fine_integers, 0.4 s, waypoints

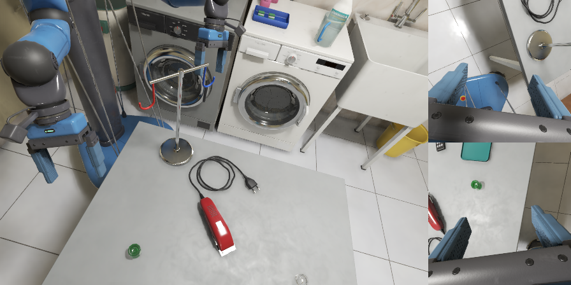R 385 -465 185, 41 -28 -87, -80 -56 -20, 94. L 434 34 184, 21 -36 -91, -29 -91 29, 94. Base. Camera 706 -589 675, -19 59 -79, 87 47 15
38499,-46475,18520,26178,-14547,7923,9400,43377,3361,18403,27571,-3621,3731,9400,0,0,0

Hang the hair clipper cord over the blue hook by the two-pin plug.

38627,-46583,18387,26180,-14551,7895,9400,43488,3262,18351,27581,-3621,3712,9400,6983,9158,-2426
